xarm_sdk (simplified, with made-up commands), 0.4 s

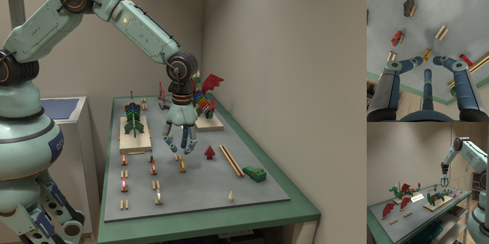R 536 -240 88, 0 0 -100, 99 13 0, 26, tips 0 -21 146, 18 11 147, -18 11 147. Base. Camera 449 -1036 514, 11 91 -39, 99 -11 1
arm.set_servo_cartesian([536.4, -240.1, 88.2, -179.8, -0.2, 97.6])
arm.set_gripper_position(155)
arm.move_thumb(0.0, -21.1, 146.4)
arm.move_index(18.0, 10.7, 146.7)
arm.move_middle(-18.2, 10.5, 146.8)
base.move(0.0, 0.0, 0.0)

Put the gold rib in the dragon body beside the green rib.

arm.set_servo_cartesian([540.6, -247.1, 81.2, -180.5, 0.1, 95.1])
arm.set_gripper_position(159)
arm.move_index(18.0, 10.8, 146.7)
arm.move_middle(-18.5, 10.1, 146.8)
